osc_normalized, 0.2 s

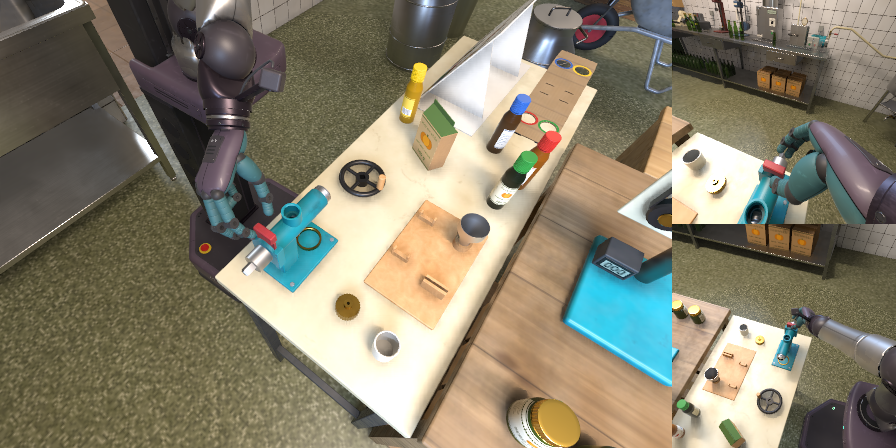R 434 -277 203, 50 -1 -86, 0 -100 1, 34, tips 15 22 124, 24 71 125, 6 72 125, -10 40 62, -22 39 56. Base. Camera 677 -454 649, -26 46 -85, 83 55 4

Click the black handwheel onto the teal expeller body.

[-0.062, 0.084, 0.050, 0.016, 0.064, -0.100, 0.17, 0.000, 0.000, 0.000, 0.000, 0.000, 0.000, 0.000, 0.000, 0.000, 0.000, 0.000, 0.007, -0.002, -0.001, 0.009, 0.000, 0.000, 0.000]
